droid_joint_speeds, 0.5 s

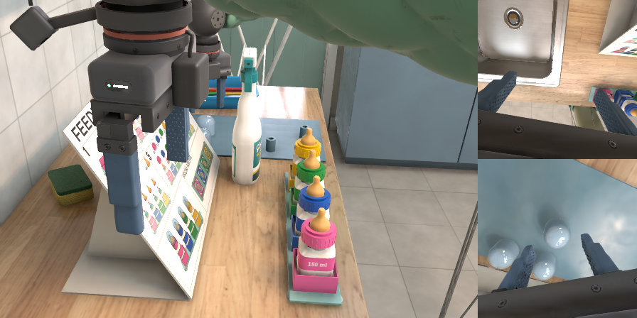R joints 66 41 -83 98 -109 83 -74, 778 -175 989, 0 0 -100, -75 -66 0, 66. L joints 69 81 -68 116 87 -92 34, 632 526 1208, 0 0 -100, 0 -100 0, 110. Torso joints 886. Base. Camera 492 874 1430, 17 -86 -48, -98 -20 2

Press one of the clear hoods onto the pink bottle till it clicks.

[-0.08, -0.04, -0.04, -0.09, -0.07, -0.10, -0.03, 0.40, 0.00, 0.00, 0.00, 0.00, 0.00, 0.00, 0.00, 0.00, 0.000, 0.000, 0.000, 0.000]
